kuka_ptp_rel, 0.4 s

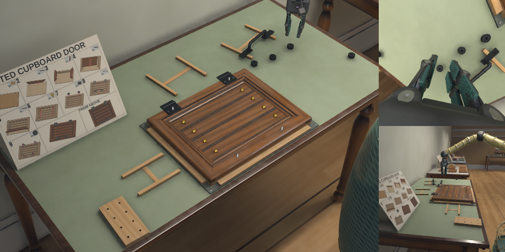R joints 122 37 27 75 -50 -61 67, 872 -455 122, -1 0 -100, 81 58 0, 30. Torso joints 609. Base. Camera -283 962 1361, 56 -44 -70, -61 -79 1

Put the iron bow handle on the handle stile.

PTP_REL {A1 -8.56, A2 -9.12, A3 3.02, A4 -17.19, A5 7.05, A6 -4.89, A7 9.59}
SET_torso({t1 -1.2})
